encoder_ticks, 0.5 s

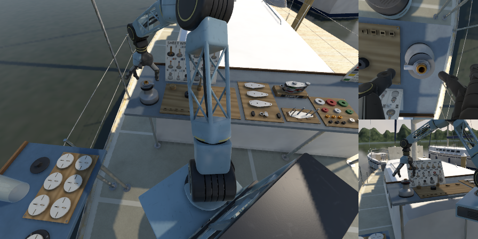R joints 32 36 33 89 -21 60 -45, 779 -107 187, 3 2 -100, 62 78 3, 106, tips 0 -68 176, 30 121 160, 0 61 178, -30 114 166. Torso joints 485. Base. Camera 2 161 770, 50 -34 -79, -56 -83 0
2407,2460,2427,3059,1813,2730,1535,106,0,-68,176,30,121,160,0,61,178,-30,114,166,485,0,0,2048

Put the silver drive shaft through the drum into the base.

2433,2450,2429,3064,1819,2734,1504,80,0,-53,176,30,125,156,0,48,178,-30,125,157,485,0,0,2048
